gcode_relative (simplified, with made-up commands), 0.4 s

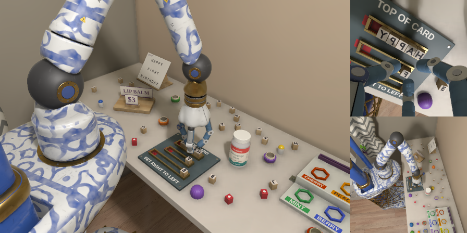R 297 -231 798, 0 0 -100, -35 -94 0, 26, tips 0 -21 146, 18 10 146, -19 10 147. Base. Camera -340 -463 1361, 75 34 -56, 42 -91 0

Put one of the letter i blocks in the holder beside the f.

G91 G1 X102.2 Y-31.4 Z12.6 A0.0 B0.2 C21.1 S26.8
